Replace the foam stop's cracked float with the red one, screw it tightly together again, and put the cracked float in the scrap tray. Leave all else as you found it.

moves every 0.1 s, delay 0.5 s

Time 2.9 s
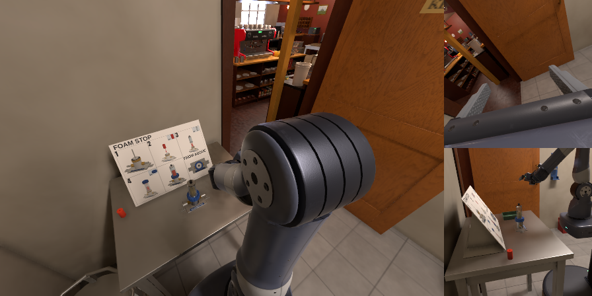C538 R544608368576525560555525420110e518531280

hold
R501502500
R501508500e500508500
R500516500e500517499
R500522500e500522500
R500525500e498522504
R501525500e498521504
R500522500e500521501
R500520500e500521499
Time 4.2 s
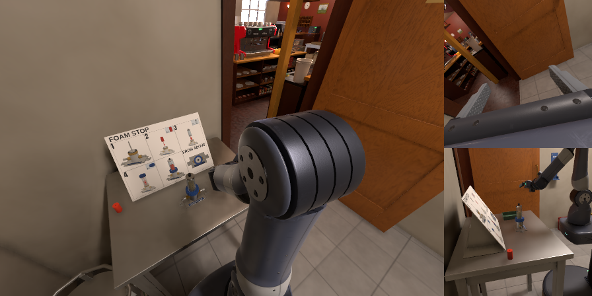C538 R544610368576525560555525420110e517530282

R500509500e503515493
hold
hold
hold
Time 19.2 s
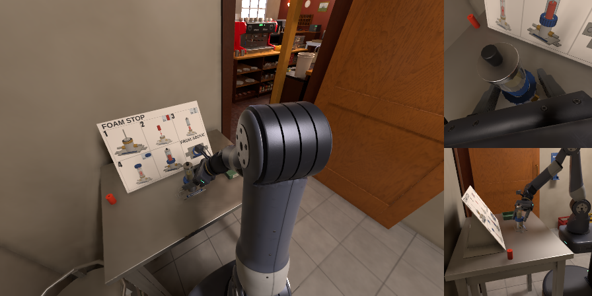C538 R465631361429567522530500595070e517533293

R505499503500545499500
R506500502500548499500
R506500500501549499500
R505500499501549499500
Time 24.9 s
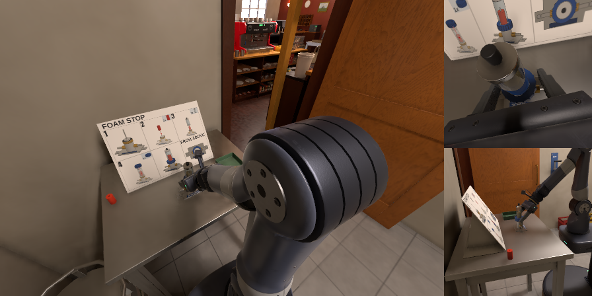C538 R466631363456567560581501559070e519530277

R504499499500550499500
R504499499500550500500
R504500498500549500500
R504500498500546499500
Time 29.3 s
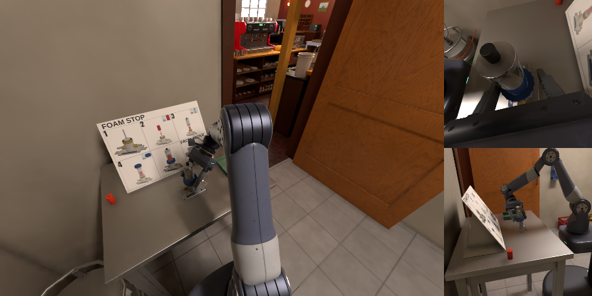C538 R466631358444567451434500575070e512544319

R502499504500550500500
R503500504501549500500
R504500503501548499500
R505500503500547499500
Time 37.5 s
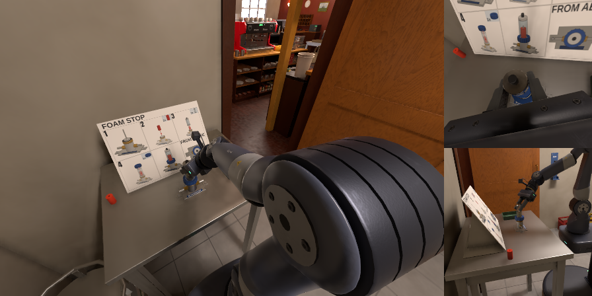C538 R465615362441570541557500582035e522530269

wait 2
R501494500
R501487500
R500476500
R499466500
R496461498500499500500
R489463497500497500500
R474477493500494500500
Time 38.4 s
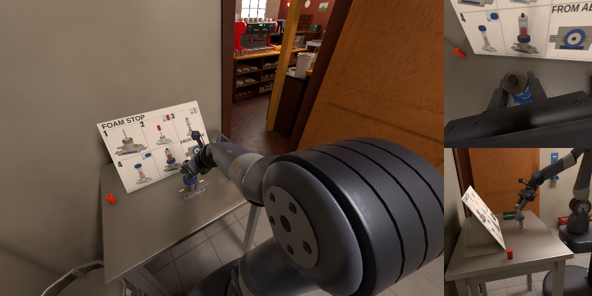C538 R466614362441570541557500582035e522530269

R460495489500492500500
R455511487500491501500
R457521487500490501500
R460528488500490501500
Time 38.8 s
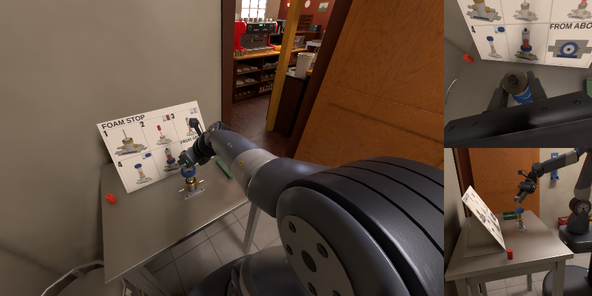C538 R465601362441570541557500582035e524531263

R462532488500490500500
R465536489500492500500
R469538490500494501500
R474539491500494501500
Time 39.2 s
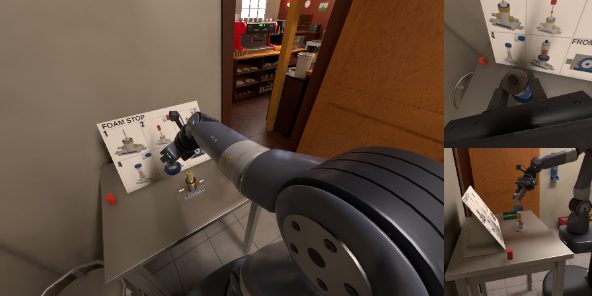C538 R450597358438570535548500588035e524531267

R480539493500495500500
R489535496500497500500
R496528498
R500519499
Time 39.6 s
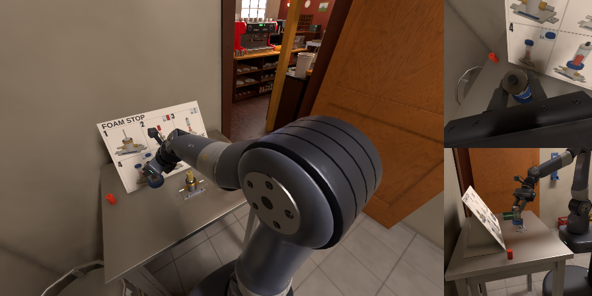C538 R433610353434570526536499593035e517531278

R501512500
R501506500
hold
hold
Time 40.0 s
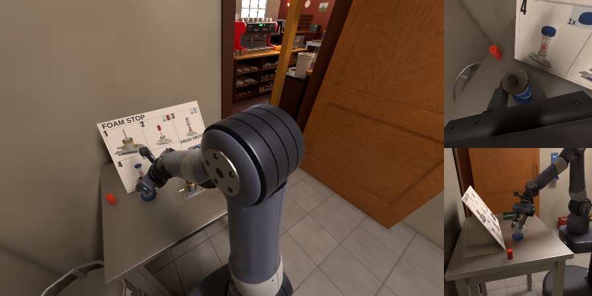C538 R423627350432570521529500596035e507533289

R501500500500500500500
hold
hold
hold
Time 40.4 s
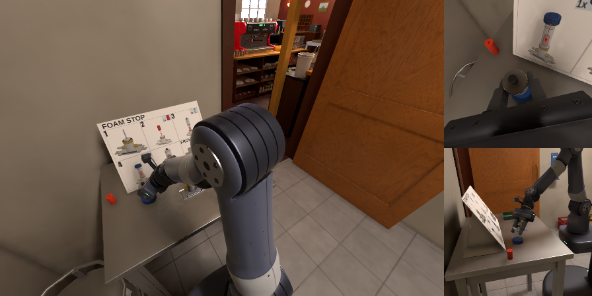C538 R423632350431569521529500596035e504534292

R501499500
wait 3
R500499500500500500511
hold
hold
R501500500
R501500500500500500518
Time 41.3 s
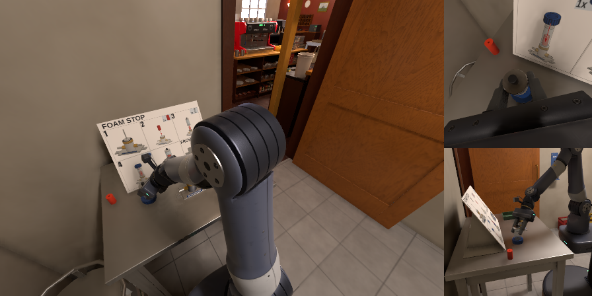C538 R423632350431570521529500596035e504534292

R503498499
R506495498
R512487496
R519477495
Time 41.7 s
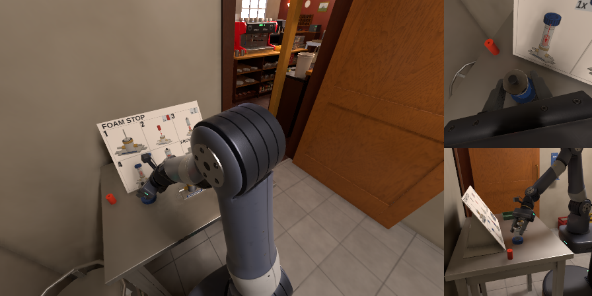C538 R423632350431570521529500596046e504534292

R526469495500501500500
R529465496500502500500
R533464501500504501500
R536466506500506502484
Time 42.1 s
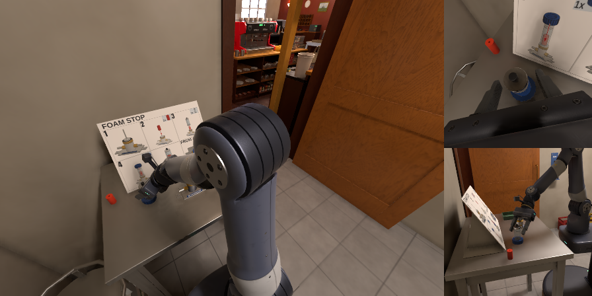C538 R424631349431570521529500596064e505533291

R539475510501508502500
R544484512501510502500
R546493513501511502500
R547502513501512502500
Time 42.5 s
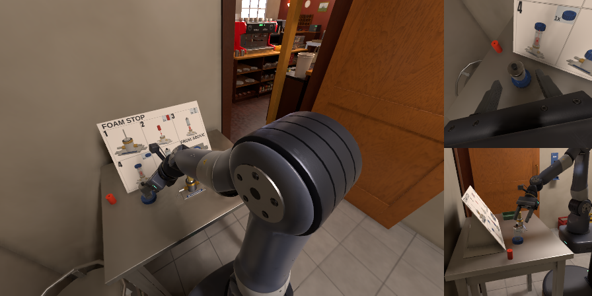C538 R436617348432569523531500595064e516531279

R543511512501510502500
R536519510501508502500
R525519508501506501500
R517514505501504500500
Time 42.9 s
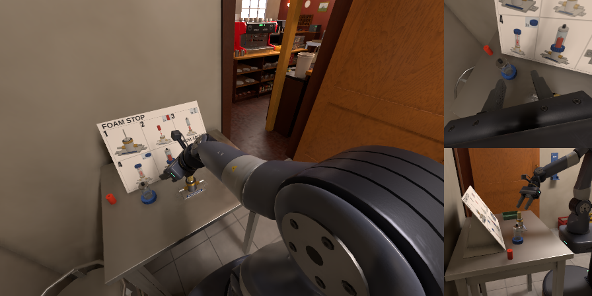C538 R454607352433567532543500590048e524531266

R509508503501502500500
hold
hold
hold
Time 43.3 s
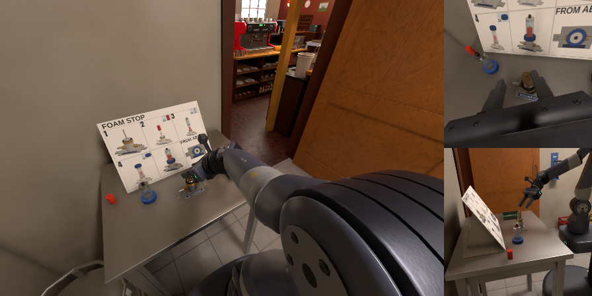C538 R471613356436564542555500584048e524531261

hold
R496504502
R491508505
R487513508499500500500
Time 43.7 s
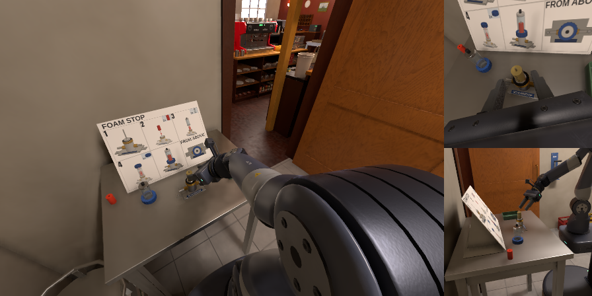C538 R474616357437563544557499582048e523531262

R485515510
R487514509
R491510506
R495504503
hold
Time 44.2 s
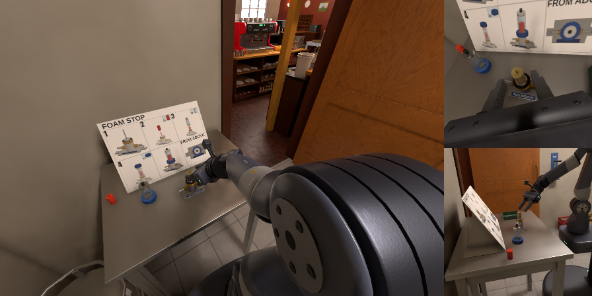C538 R471618358437563544557499582048e522531265

R501500500
R501500500500501500460
R501500500500501500460
R500500500500500500460
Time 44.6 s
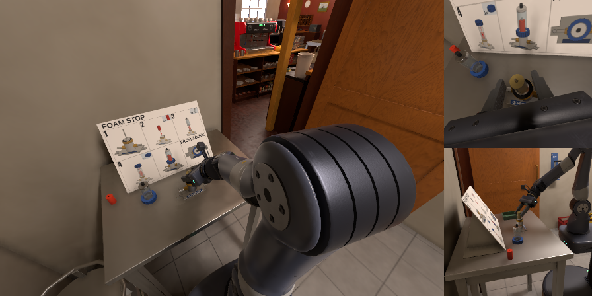C538 R466623361437564544557500582048e520530275

R500500500500500500467
hold
hold
hold
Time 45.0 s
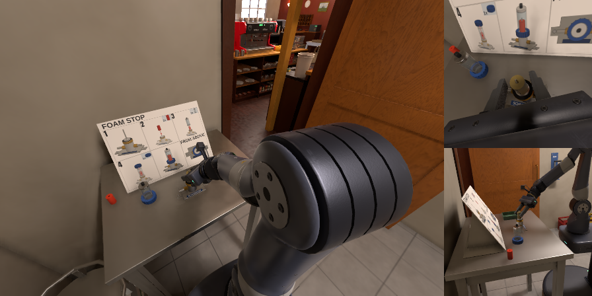C538 R466623362437564544558500582038e520530275

hold
R501494500
R501486500
R500475500
R500467500
R497468497500499500500
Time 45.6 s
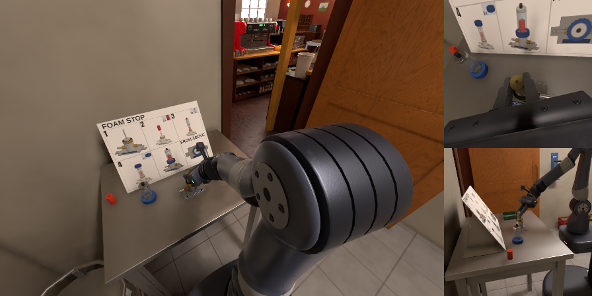C538 R466623362437564544558500582021e520530275

R493476493500497500500
R486495485500494501500
R480515480500492501500
R475526475500491500500
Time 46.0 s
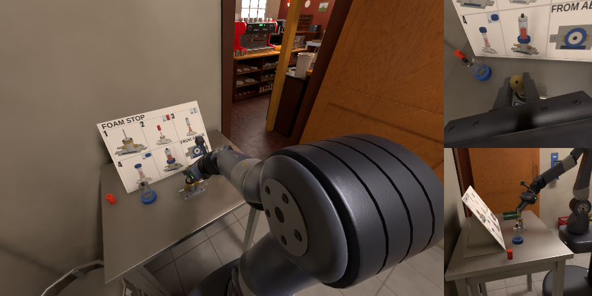C538 R466616362437564544558500582021e522530270

R472530471500490500500
R472532469500489500500
R473532471500489500500
R474531472499490500500
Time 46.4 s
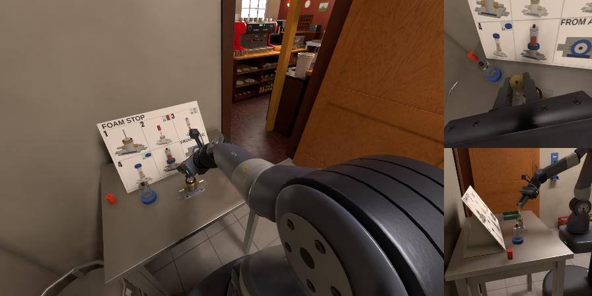C538 R461610357434563541552500585021e524531264

R477529475499491500500
R484528482500493501500
R494525492
R499519498
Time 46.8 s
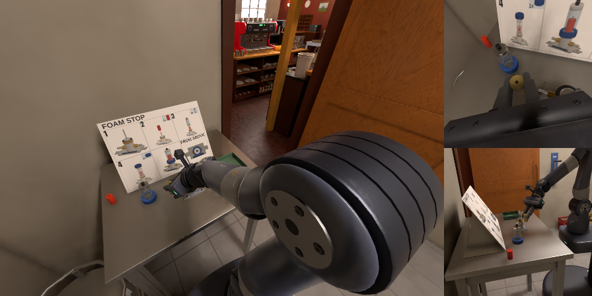C538 R449623345429564530539499592021e522530270

R500512499
R501506500
R501502500
R501502500500500499500
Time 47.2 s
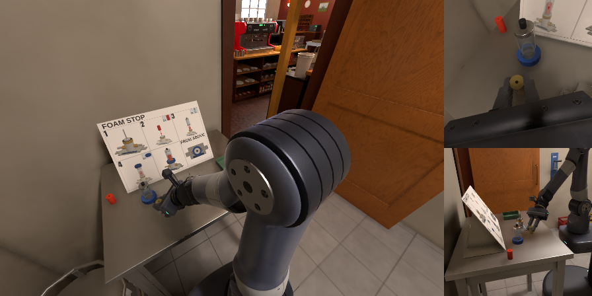C538 R440636336426563522528500596021e515531281

hold
hold
R500500500500500500500
hold
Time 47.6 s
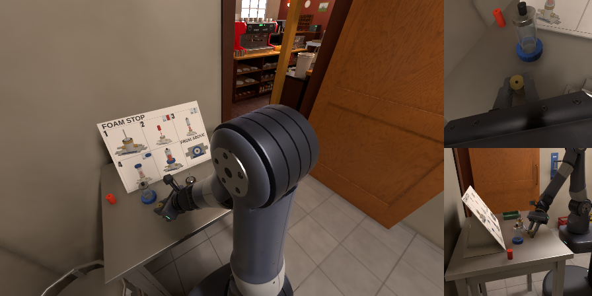C538 R440640336425563522528500596021e510532287

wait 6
R500500500500500500513
hold
hold
hold
R501499500500500500514
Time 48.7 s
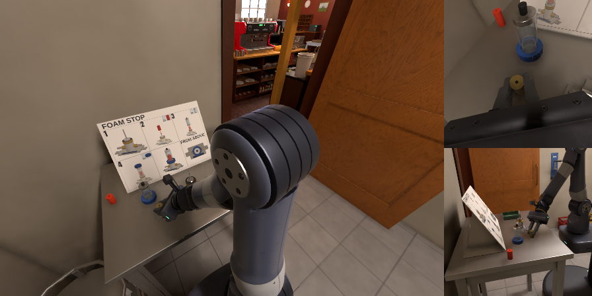C538 R439640336426563522528499596021e510532286

R504497500
R508493499
R513484497499500501500
R518473495500500502500
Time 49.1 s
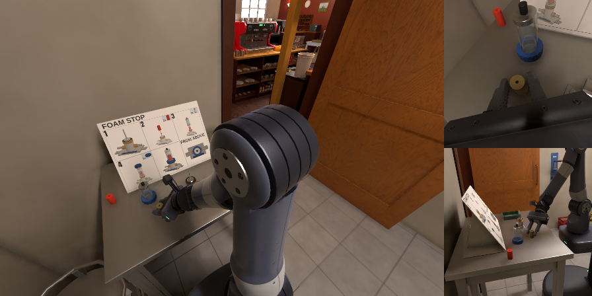C538 R439640336426563522528499596034e510532286

R510466496501503504500
R491461499502508505500
R472464503502511505500
R461470505502512504500
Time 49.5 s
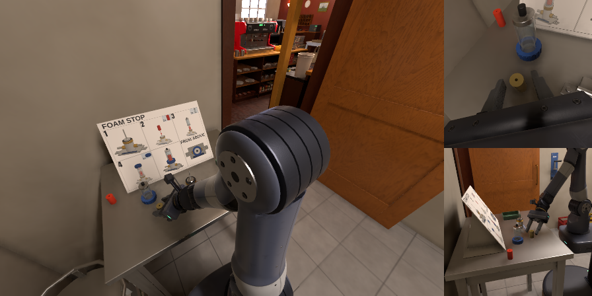C538 R442638335426563522528500596048e512531285

R456480507501514503500
R453489507501516501500
R453499506500517500500
R453505506499518499500
